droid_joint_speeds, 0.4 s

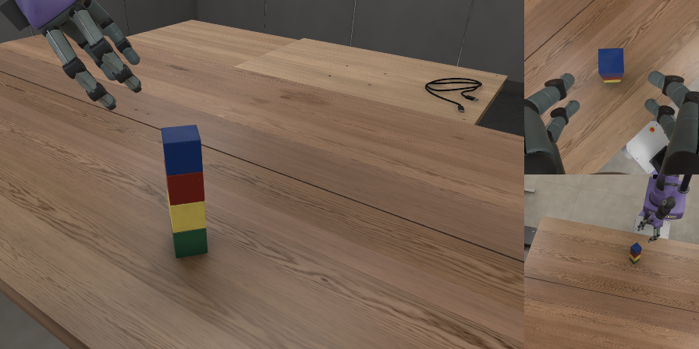R joints -4 -2 2 128 141 -38 -15, 472 -53 291, 39 -34 -85, -66 -75 0, 82, tips 18 -49 146, 18 49 147, -18 49 146, -18 -49 147. Torso joints 489. Camera 128 -508 480, 70 48 -52, 57 -82 1

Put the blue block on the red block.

[-0.01, -0.03, 0.01, 0.00, 0.02, -0.03, -0.01, 0.35, 0.000, 0.000, 0.000, 0.000, 0.000, 0.000, 0.000, 0.000, 0.000, 0.000, 0.000, 0.000, 0.000]
